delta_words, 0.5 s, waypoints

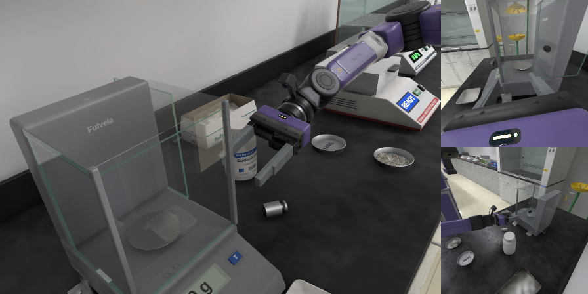R 11 343 517, -68 25 -69, -73 -16 66, 75. Camera 486, -4 50 87, 100 8 0

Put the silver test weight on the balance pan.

R right 18 down 14 away 3 tipaway 21 ccw 23 tipleft 10
